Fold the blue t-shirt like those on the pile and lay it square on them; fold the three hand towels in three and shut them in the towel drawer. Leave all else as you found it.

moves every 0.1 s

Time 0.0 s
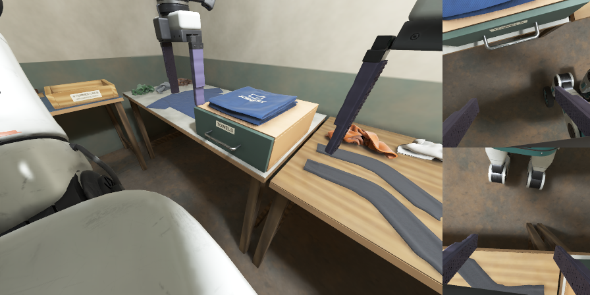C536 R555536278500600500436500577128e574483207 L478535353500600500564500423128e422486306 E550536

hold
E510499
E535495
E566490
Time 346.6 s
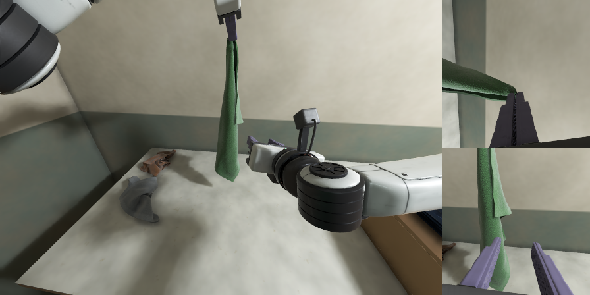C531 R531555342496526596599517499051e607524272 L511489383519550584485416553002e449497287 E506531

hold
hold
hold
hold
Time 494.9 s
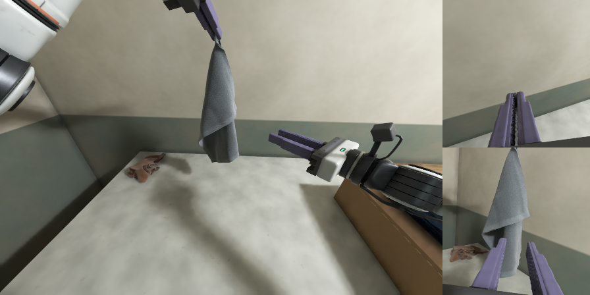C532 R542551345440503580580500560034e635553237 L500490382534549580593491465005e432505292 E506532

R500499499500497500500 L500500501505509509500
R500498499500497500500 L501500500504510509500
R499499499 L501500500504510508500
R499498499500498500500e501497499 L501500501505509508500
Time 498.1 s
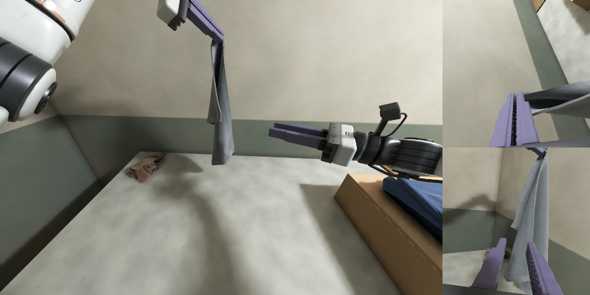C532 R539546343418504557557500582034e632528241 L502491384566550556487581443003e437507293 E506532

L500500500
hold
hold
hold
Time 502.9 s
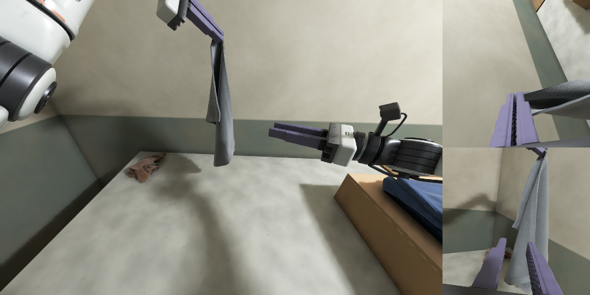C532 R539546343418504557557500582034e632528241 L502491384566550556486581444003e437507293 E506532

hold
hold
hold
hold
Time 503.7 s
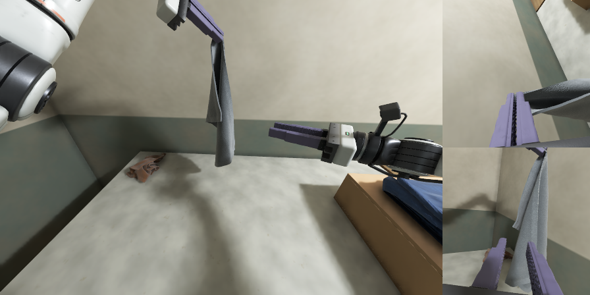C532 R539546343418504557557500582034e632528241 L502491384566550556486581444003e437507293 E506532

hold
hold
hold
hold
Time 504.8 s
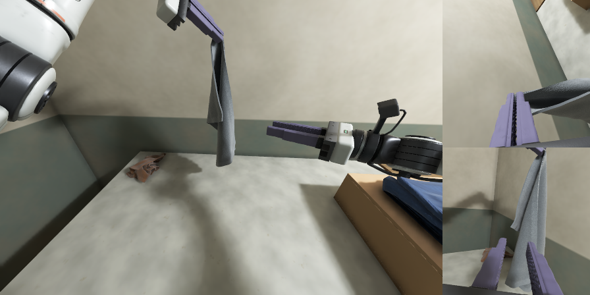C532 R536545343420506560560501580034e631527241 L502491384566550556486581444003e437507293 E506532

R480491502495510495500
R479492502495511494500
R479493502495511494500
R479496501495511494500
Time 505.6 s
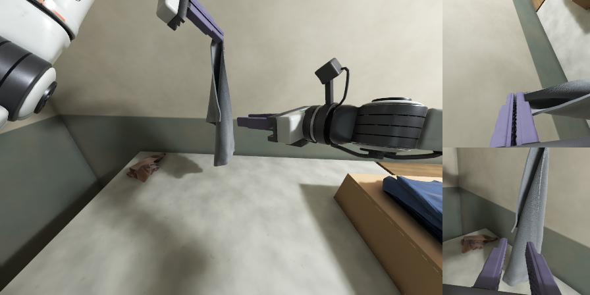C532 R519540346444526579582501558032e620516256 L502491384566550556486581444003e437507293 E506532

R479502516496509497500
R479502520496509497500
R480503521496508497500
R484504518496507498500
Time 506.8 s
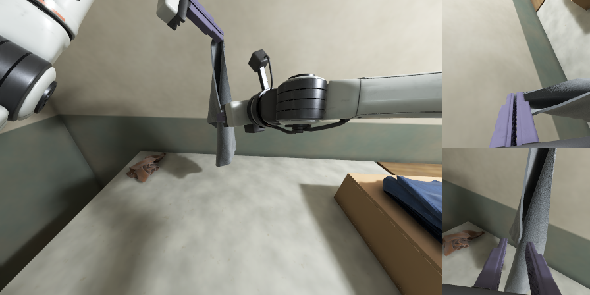C532 R505542358462538584591500541031e599508270 L502491384566550556486581444003e437507293 E506532

hold
hold
hold
hold
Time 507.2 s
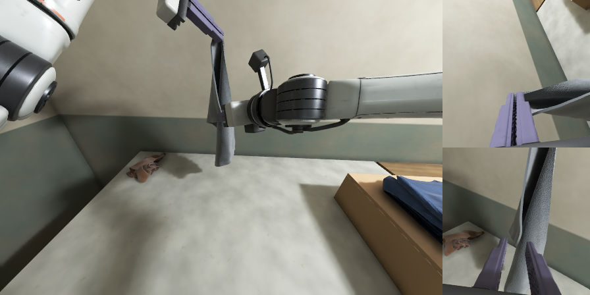C532 R505542358462538584591500541031e599508270 L502491384566550556486581444003e437507293 E506532

hold
hold
hold
hold
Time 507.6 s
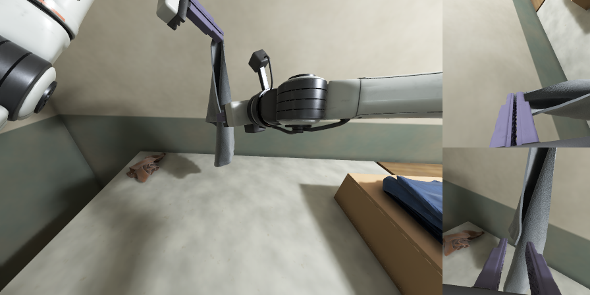C532 R505542358462538584591500541031e599508270 L502491384566550556486581444003e437507293 E506532

hold
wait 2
R499501503e497498501
R497503506500500500497e495499503
R495504509e493502505
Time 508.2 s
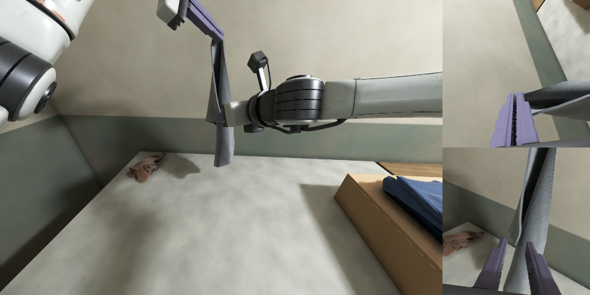C532 R504543359462538584591500541031e598508271 L502491384566550556486581444003e437507293 E506532

R494506512e492504507
R494506513e491504508
R493505513
R494506513
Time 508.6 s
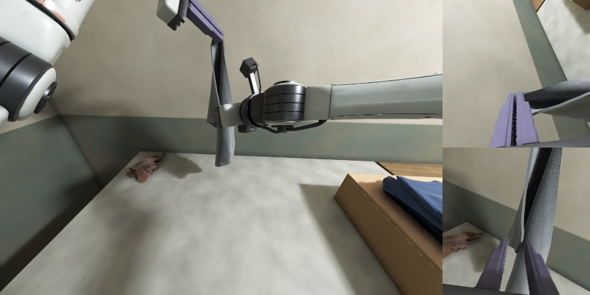C532 R502545365462538584591500541028e594509274 L502491384566550556486581444003e437507293 E506532

R494506512
R495504510
R496502507
R498501503
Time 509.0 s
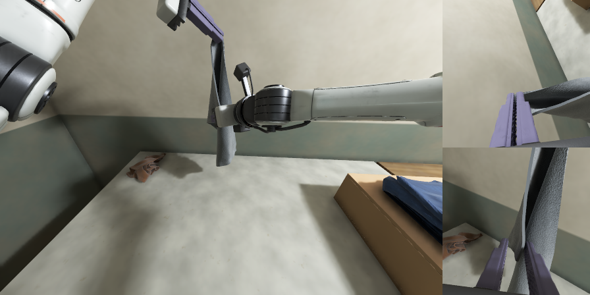C532 R499547369462538584591500541028e591511277 L502491384566550556486581444003e437507293 E506532

hold
hold
hold
hold
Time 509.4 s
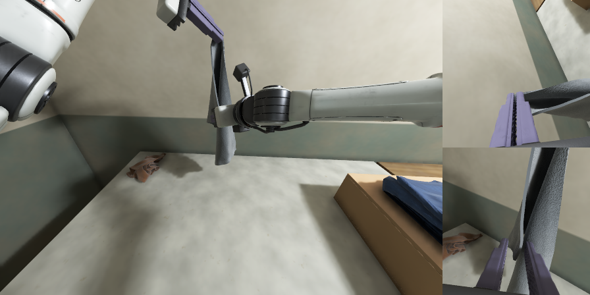C532 R499547370462538584591500541028e590512277 L502491384566550556486581444003e437507293 E506532

hold
hold
hold
hold
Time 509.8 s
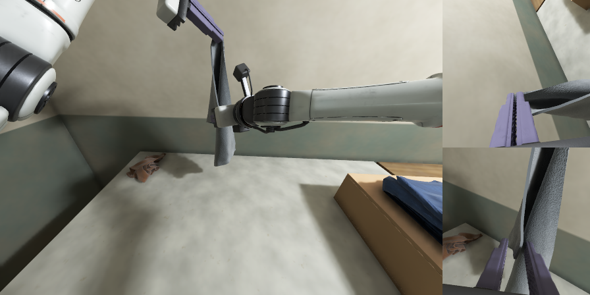C532 R499547370462538584591500541028e590512277 L502491384566550556486581444003e437507293 E506532

hold
hold
hold
R501500500500500500493
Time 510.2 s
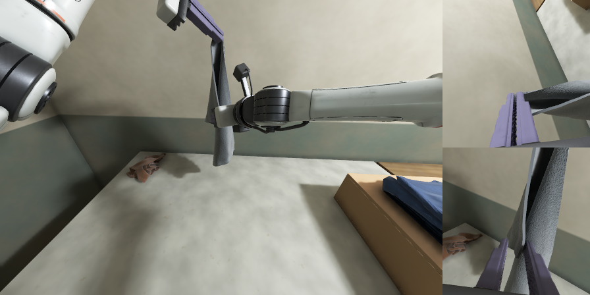C532 R499547370462538584591500541028e590512277 L502491384566550556486581444003e437507293 E506532

R501500501500500500486
R501500501
R501500500500500500480
R502500500
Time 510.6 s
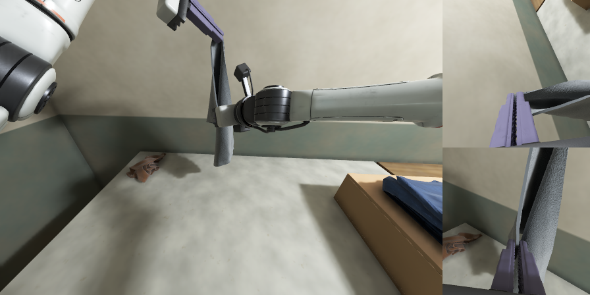C532 R500547370462538584591500541007e591512277 L502491384566550556486581444003e437507293 E506532

R502500501500500500495
hold
R501500501
hold
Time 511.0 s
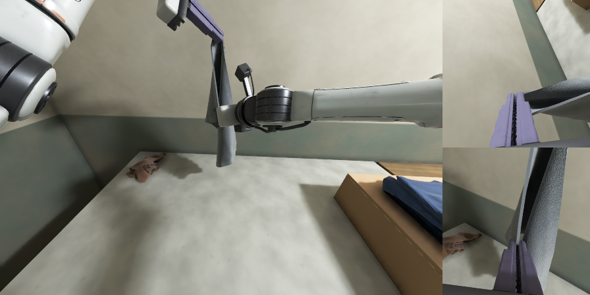C532 R500547370462538584591500541003e591512277 L502491384566550556486581444003e437507293 E506532

hold
hold
hold
hold
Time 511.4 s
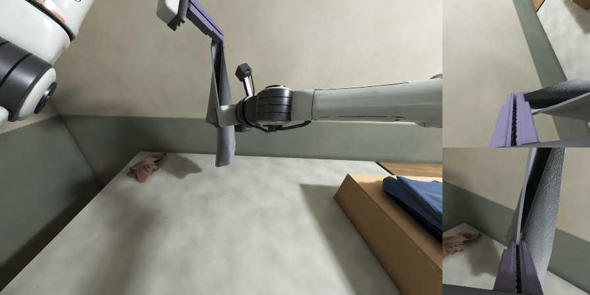C532 R500547370462538584591500541003e591512277 L502491384566550556486581444003e437507293 E506532

hold
hold
hold
hold
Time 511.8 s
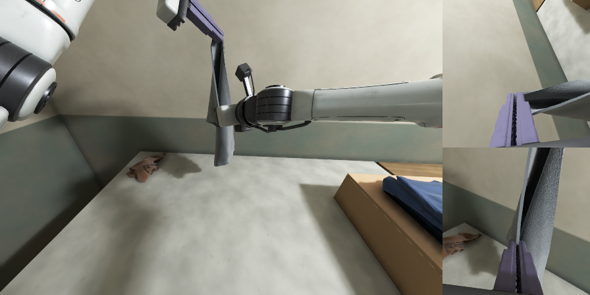C532 R500547370462538584591500541003e591512277 L502491384566550556486581444003e437507293 E506532

hold
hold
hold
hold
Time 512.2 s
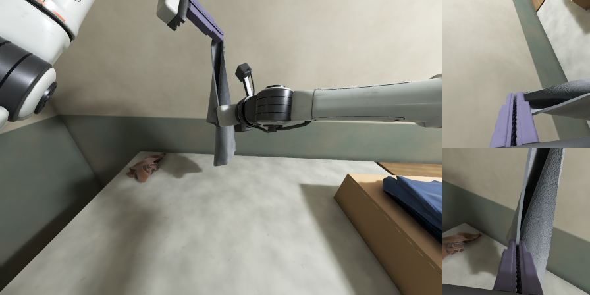C532 R500547370462538584591500541003e591512277 L502491384566550556486581444003e437507293 E506532

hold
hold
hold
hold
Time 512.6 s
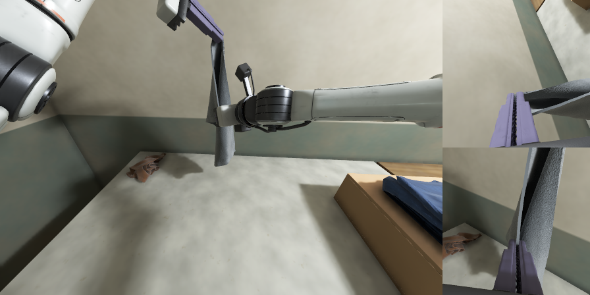C532 R500547370462538584591500541003e591512277 L502491384566550556486581444003e437507293 E506532

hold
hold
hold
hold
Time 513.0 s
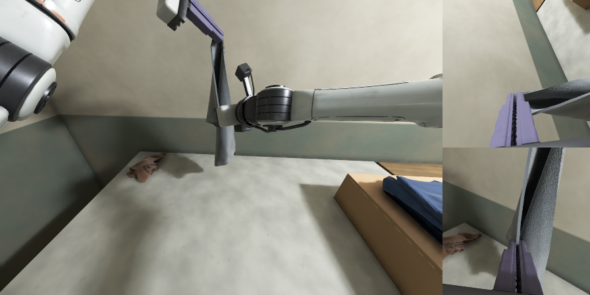C532 R500547370462538584591500541003e591512277 L502491384566550556486581444003e437507293 E506532

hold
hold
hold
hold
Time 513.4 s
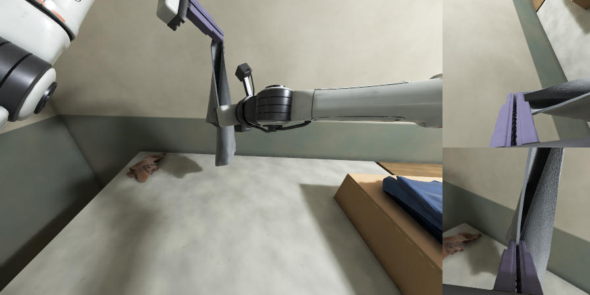C532 R500547370462538584591500541003e591512277 L502491384566550556486581444003e437507293 E506532

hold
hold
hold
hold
R502500500500500499500 L499500500498498498500
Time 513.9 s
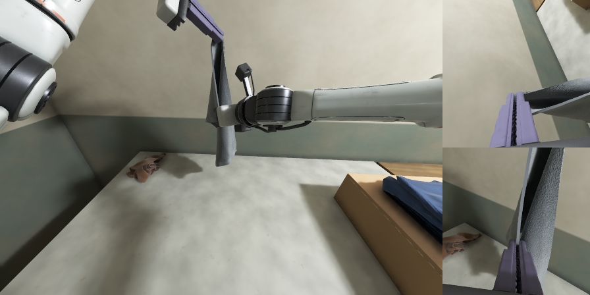C532 R500547370462538584591500541003e591512277 L502491384566550556486581444003e437507293 E506532

R505500500501500498500 L499500500496495496500
R507500500501499496500 L497501501493492494500
R509499500501499495500e502491494 L496501501491491492500
R510498500501499495500 L496501500491490490500
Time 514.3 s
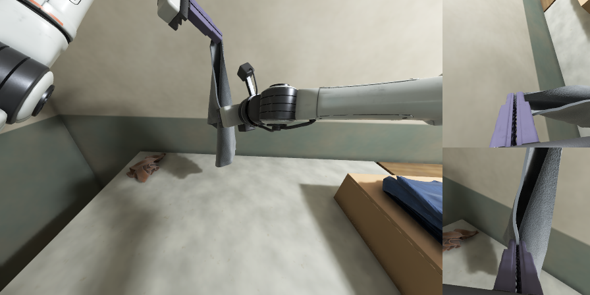C532 R503547370463539585591494542003e592510275 L501491384564550558500576435003e435508294 E506532

R510498500500499495500 L496501500491489490500e487503500
R510498501500499494500 L496502501491489491500
R510497501501499494500 L496501501491489491500
R510497501501499494500 L496502501490489490500
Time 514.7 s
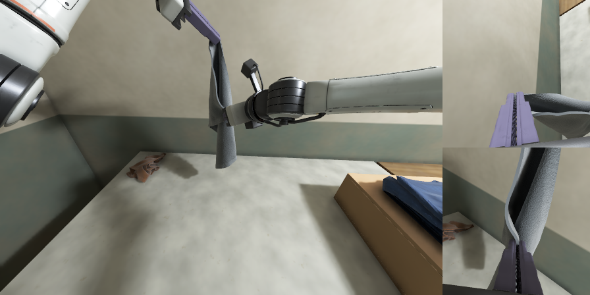C532 R508546371465541584589486543003e594507273 L499492385561549562523565427003e430509294 E506532

R510497501501498494500 L496502501490489490500
R510497502501498495500 L496502501491489491500
R510497502501499495500 L496502500491489491500
R510497502501499494500 L496503501491489491500
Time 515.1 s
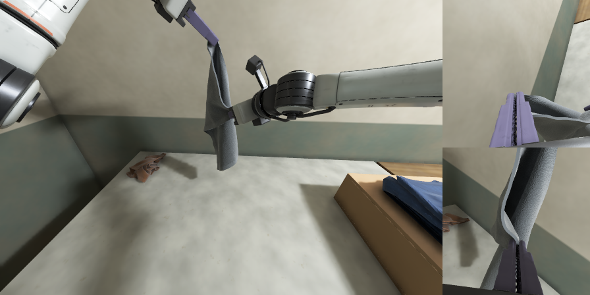C532 R512545371466542584587480545003e595505271 L498493385558549565541551425003e428510294 E506532

R510497502501499494500 L496503501491489490500
R510496502501499494500 L495502501491490489500
R511495502501498493500e499491493 L495502501492490489500
R511495502501498492500 L495502501492490489500
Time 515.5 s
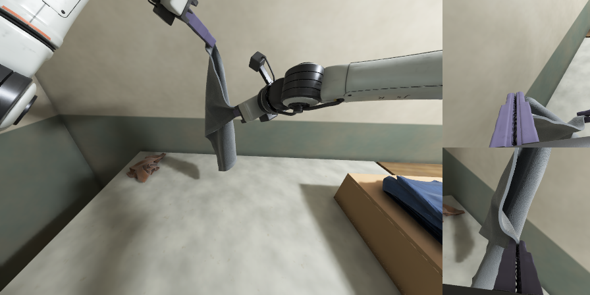C532 R517543372469544584583470547003e596502268 L495494386555549568562530428003e427511294 E506532

R510494503502499492500 L495502501492490489500
R510494503502499492500 L494503501492490488500
R510494503501498492500 L494504501492490488500
R511493504501498492500 L494503501492490489500
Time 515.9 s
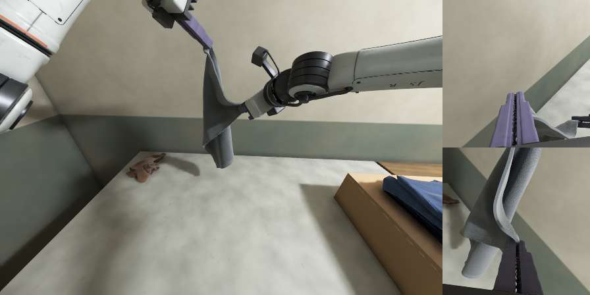C532 R522540373472546584577459548003e595499266 L493495386553548570577509436003e424513294 E506532

R511493504501498492500 L495503501492490489500e494500499
R511493504501498492500 L495504501492490489500e493501499
R509493504501499492500 L495503500493491489500e493502499
R505495502 L497503500495495493500
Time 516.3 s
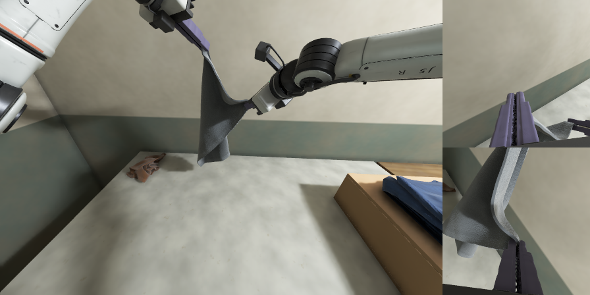C532 R526537375476548584570449549003e595497265 L491497386550548572585489449003e421514294 E506532

R502498500
R501499500501500500500
L501499500
hold
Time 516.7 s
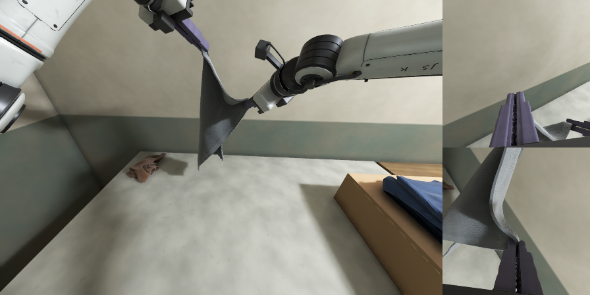C532 R527537375476548585570448549003e595497265 L490497386550548572585486450003e421514294 E506532

R500501500
hold
hold
hold
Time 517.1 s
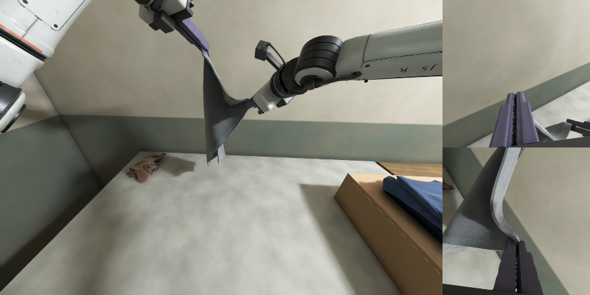C532 R527537375476548585570448549003e595497265 L490497387550548572585486450003e421514294 E506532

hold
hold
R501499500500499499500 L499500500500499499500
R504496502500499496500 L498501500497495495500
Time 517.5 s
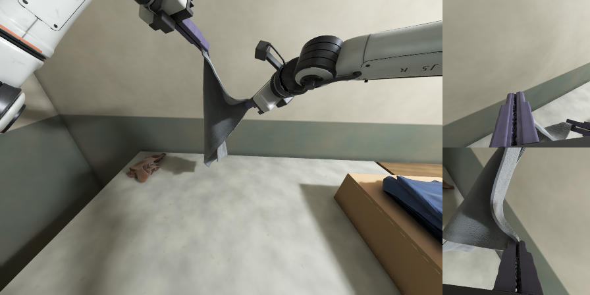C532 R527537375476548585570448549003e595497264 L490497386550548572586486450003e421514294 E506532

R508493503501499493500 L496503501493491491500
R509492503502498492500 L496504501492490489500
R510491503501498492500 L497504501492491488500
R511490504501498491500 L497503501492492487500
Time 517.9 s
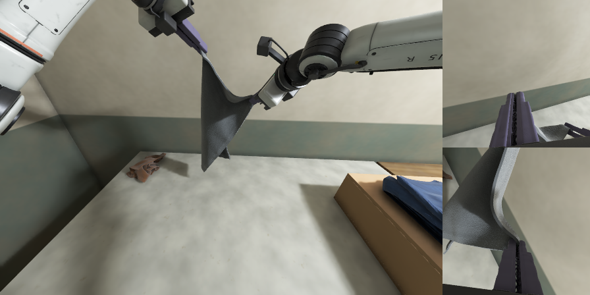C532 R531534377480549585562440550003e595496264 L489499387547549573588467465003e420515294 E506532

R510490504502498491500 L497504501493492487500
R510489503502498491500e497494496 L497504501493492487500
R511488503502498491500 L497504501492492487500
R510488503502498490500 L497503501492492487500
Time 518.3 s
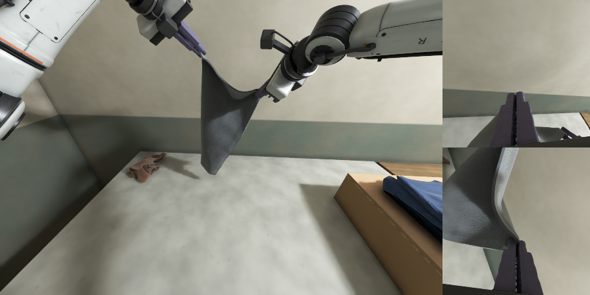C532 R535529378484549585551430550003e594494262 L487500387548548574582447481003e418517294 E506532

R510487504502498490500 L498504502493492487500
R508487503501498491500 L498504502493492487500
R508488503501498491500 L498504501493492487500
R507488503502498491500 L498504500493492487500
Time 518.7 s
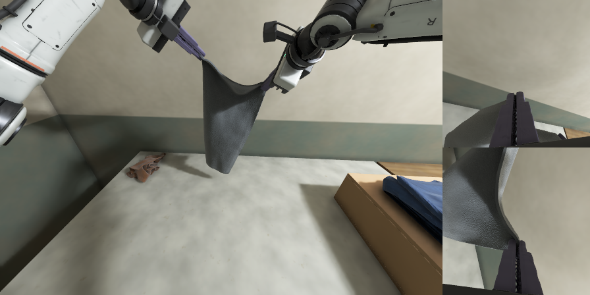C532 R539523379488550586539423550003e593493262 L486502388548546574571430497003e416519295 E506532

R507488503502498491500 L499504501492492487500
R506489503501499491500 L499504501492493486500
R505489504501499492500 L499503501492493486500e495503499
R505489503502498493500 L498503501492493486500
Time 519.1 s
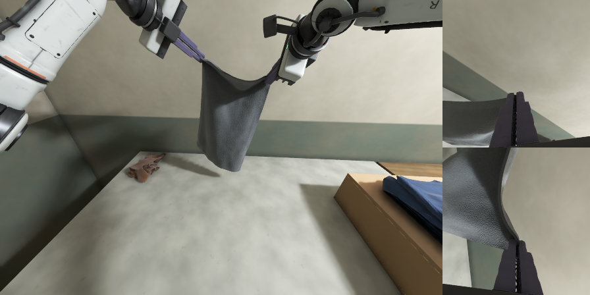C532 R542518381493550587527417549003e591492262 L486504389549545575554417514003e415522295 E506532

R504488503502498494500 L499503500492494487500
R505488503501499494500 L500504501492494487500
R504489503501499493500 L499503501492494486500
R503490503502498493500 L499503501492494486500
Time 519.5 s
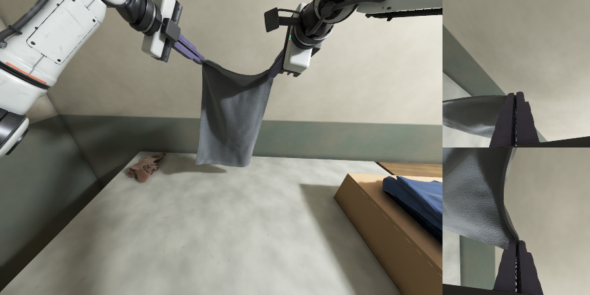C532 R544513382495548587518414548003e590491262 L486505389551544574534411529003e414524295 E506532

R503489503501498493500 L499503500492493486500
R504489503501499493500 L500503500492493486500
R502490503501499494500 L500502501493494487500
R501491502502499495500 L500502501494496490500
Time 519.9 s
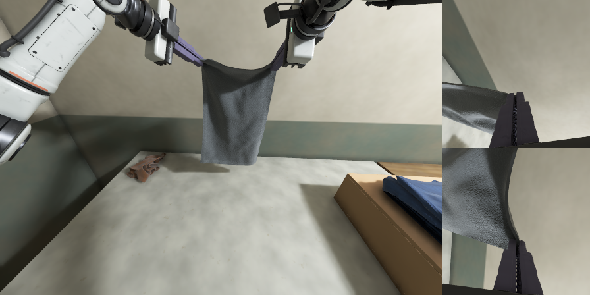C532 R545509384498547588508412547003e588491263 L485507389553542574512410543003e413527296 E506532

R501494501501499496500 L500502500495497493500
R501497501 L500501500497498496500
hold
hold
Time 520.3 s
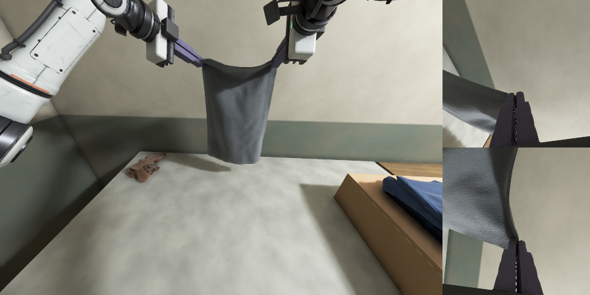C532 R546507384499547588504412547003e587490263 L485507389553542573504412547003e412527296 E506532

hold
hold
hold
hold
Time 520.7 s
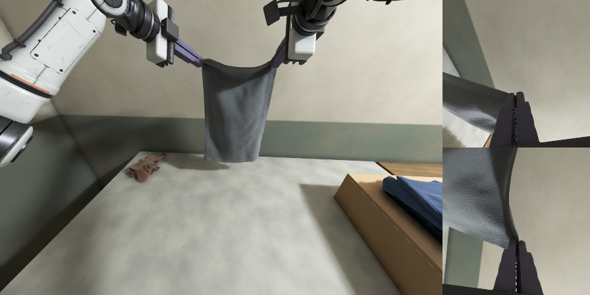C532 R546507384499547588504412547003e587490263 L485507389553542573504412547003e412527296 E506532

hold
hold
hold
hold
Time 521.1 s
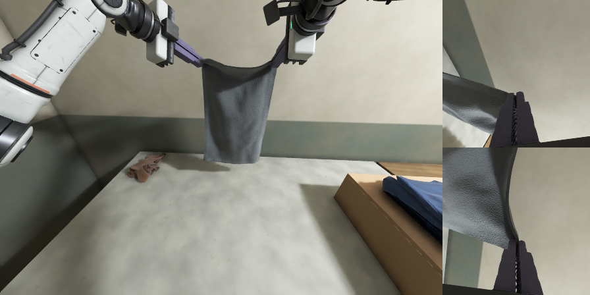C532 R546507384499547588504412547003e587490263 L485507389553542573504412547003e413527296 E506532

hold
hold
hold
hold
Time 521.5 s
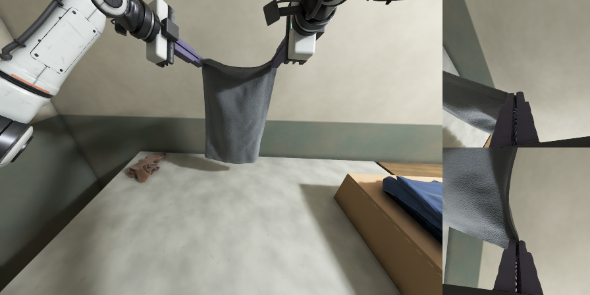C532 R546507384499547588504412547003e587490263 L485507389553542573504412547003e413527296 E506532

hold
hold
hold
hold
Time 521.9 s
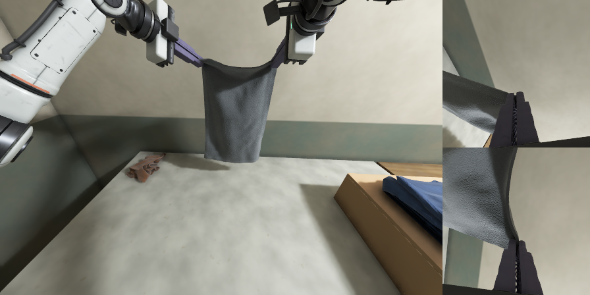C532 R546507384499547588504412547003e587490263 L485507389553542573504412547003e413527296 E506532

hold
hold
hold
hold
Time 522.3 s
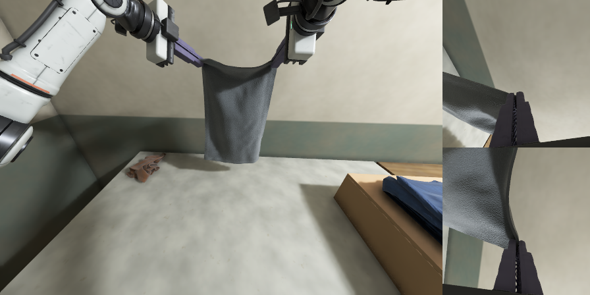C532 R546507384499547588504412547003e587490263 L485507389553542573504412547003e413527296 E506532

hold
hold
R501509499 L499509499
R501519498 L499519498e487511496
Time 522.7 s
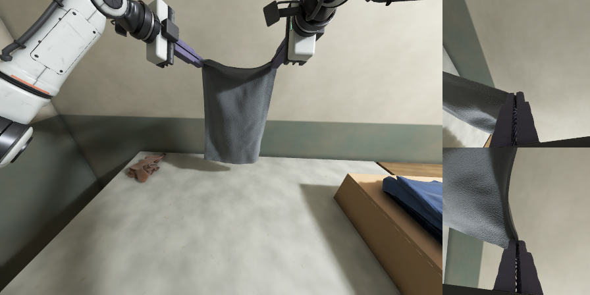C532 R546509384499547588504412547003e588491263 L485509389553542573504412547003e412528296 E506532

R501529496 L498530497
R501535493e509501495 L498535493
R500536489497500500500e508501495 L498537489498500500500
R499534483495500500500e508501495 L498534484495500500500
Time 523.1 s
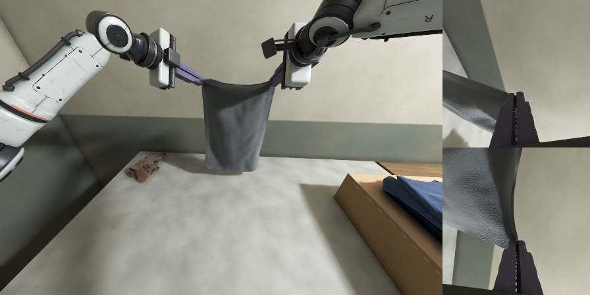C532 R546523381499548588504412548003e591491261 L484523386553542573504412548003e404537293 E506532

R499533476493500500500e510499493 L498531476494500500500
R498530470493500500500e511498490 L497530469493500501500
R497527466492500501500e510497489 L497527466491500501500
R497525465491500501500 L497525466490501501500
